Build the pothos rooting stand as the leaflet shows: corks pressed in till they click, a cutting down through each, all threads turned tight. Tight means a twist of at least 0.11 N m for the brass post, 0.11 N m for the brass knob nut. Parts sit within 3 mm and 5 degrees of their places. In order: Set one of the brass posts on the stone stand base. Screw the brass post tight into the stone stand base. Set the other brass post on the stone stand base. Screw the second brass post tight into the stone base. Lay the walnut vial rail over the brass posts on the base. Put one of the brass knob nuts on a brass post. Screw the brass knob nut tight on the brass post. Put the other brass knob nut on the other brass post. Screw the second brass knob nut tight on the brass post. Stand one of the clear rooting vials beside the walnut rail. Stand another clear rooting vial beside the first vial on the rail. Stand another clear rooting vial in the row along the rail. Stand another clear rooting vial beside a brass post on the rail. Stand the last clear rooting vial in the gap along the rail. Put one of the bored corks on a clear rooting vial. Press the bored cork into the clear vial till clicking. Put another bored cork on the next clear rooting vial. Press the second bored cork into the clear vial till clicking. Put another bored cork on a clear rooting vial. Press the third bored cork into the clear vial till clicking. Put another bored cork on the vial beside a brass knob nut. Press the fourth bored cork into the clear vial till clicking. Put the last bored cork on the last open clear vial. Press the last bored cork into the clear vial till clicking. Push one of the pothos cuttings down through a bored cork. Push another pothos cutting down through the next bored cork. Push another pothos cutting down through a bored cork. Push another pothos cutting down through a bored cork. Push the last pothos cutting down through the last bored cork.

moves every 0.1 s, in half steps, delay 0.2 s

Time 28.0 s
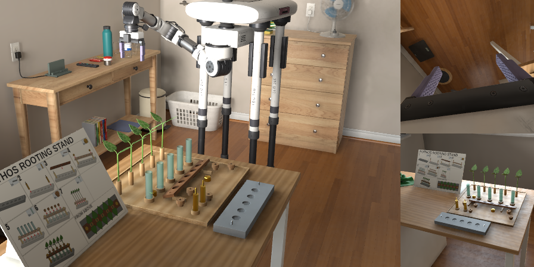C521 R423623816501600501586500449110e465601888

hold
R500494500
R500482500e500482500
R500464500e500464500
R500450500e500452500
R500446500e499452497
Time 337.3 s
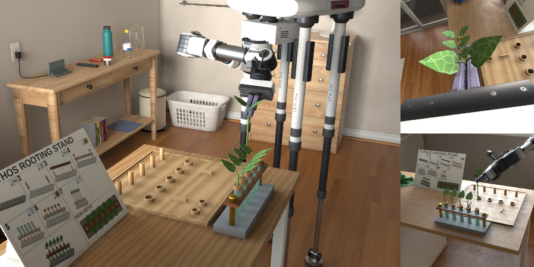C521 R551624613471562427407500537004e498585712

R507506499
hold
hold
R498506499500506500500
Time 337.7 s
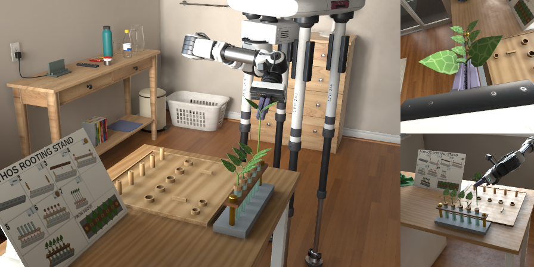C521 R556625612471562427407501537004e499586710

R498512499500512500500
R499520497502514501500
R498524499502512501500
R500524500500508500500
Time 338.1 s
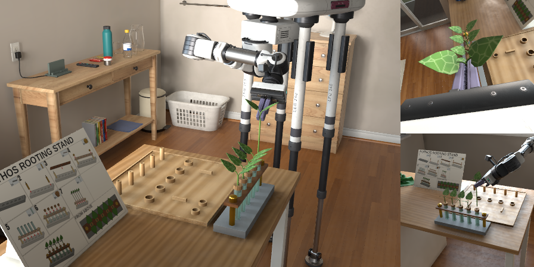C521 R556627612468562428409501541004e501587707

R500520500
R500512500
R500506500
hold
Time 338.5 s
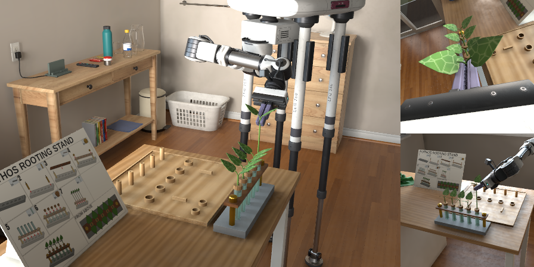C521 R556631612464562430411500546004e502588706

hold
R500514500
R500536500
R500568500e498528492
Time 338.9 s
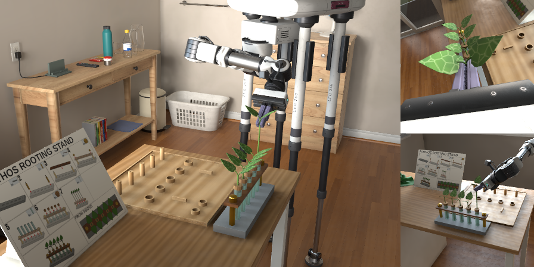C521 R556632612464562430411500546004e502589705

R500590500e500538487
R500596500
R500586500
R499562502
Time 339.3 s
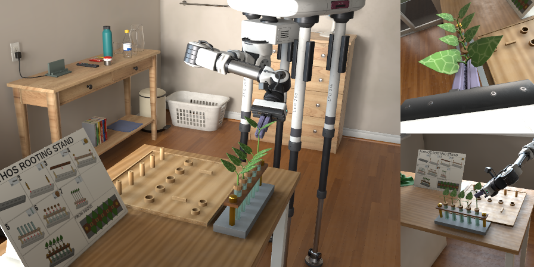C521 R556646612464562430411500546004e502596703

R499540502
R500518500
R500506500
hold
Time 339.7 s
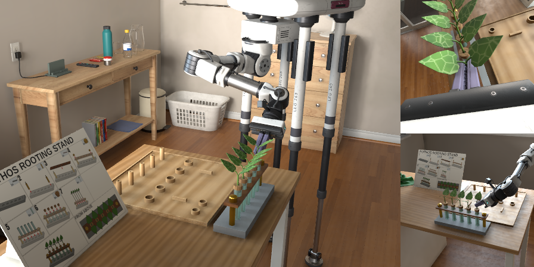C521 R556658612464562430411500546004e502602702

hold
R500502500
R500506500500500500517
hold
hold
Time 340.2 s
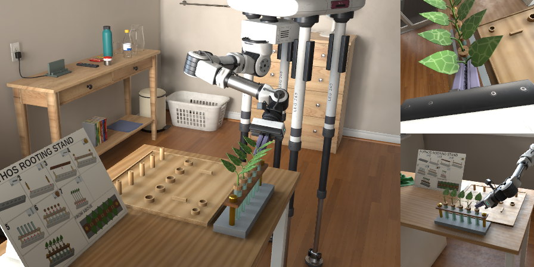C521 R556658612464562430411500546004e502602702

hold
hold
hold
hold
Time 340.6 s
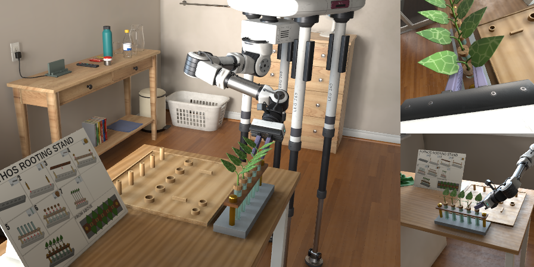C521 R556659612464562430411500546021e502602702

hold
hold
R506490510
R512480525
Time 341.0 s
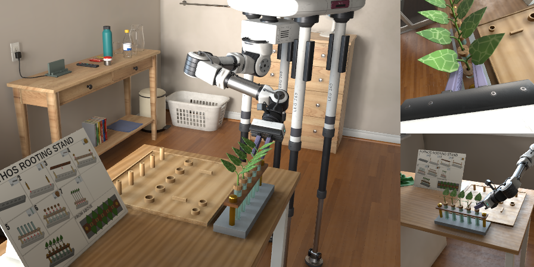C521 R556659612464562430411500546021e502602702

R522464548
R525456571500500500530e498466512
R524458590
R518468596
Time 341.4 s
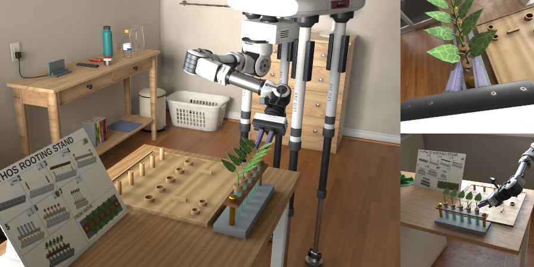C521 R559652621464562430411500545021e501598704

R513480577
R508488552
R505494525
hold
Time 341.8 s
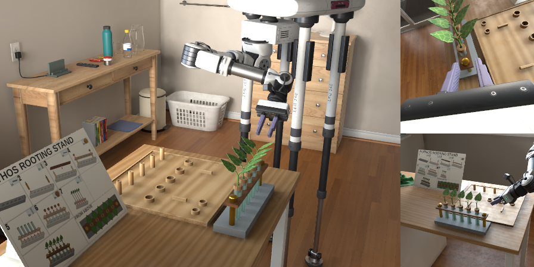C521 R562647637465561429411500545046e499594707

hold
hold
hold
hold
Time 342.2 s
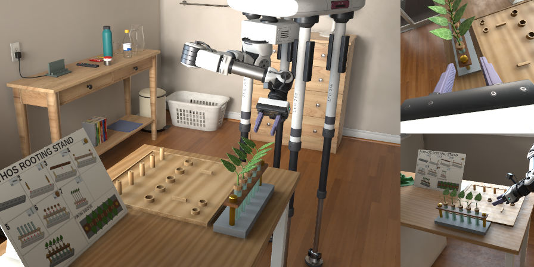C521 R563647638464562430411500546051e499594708

hold
hold
hold
hold
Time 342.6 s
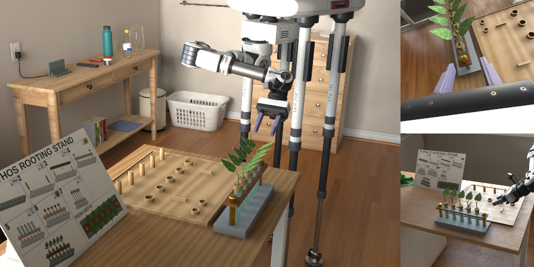C521 R563647638464562430411500546051e499594708

hold
hold
hold
hold
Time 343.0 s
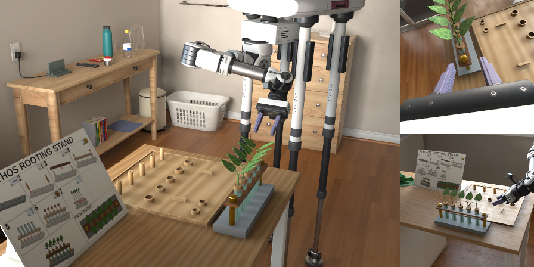C521 R563647638464562430411500546051e499594708

done
